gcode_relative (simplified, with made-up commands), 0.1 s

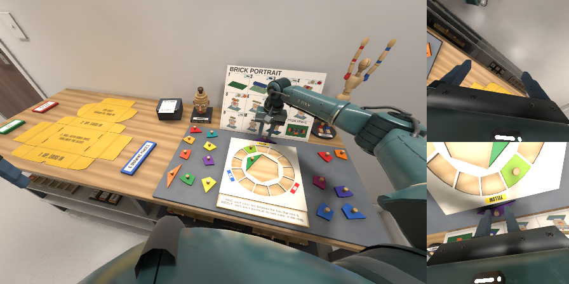R 552 -357 71, 0 1 -100, 47 88 0, 28. L 376 383 242, 0 0 -100, 0 100 0, 110. Base. Camera 108 -20 534, 69 -17 -71, -24 -97 0

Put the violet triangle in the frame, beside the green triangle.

T1 G91 G1 X2.8 Y-2.8 Z-1.9 A-0.4 B-0.1 C0.9 S28.3
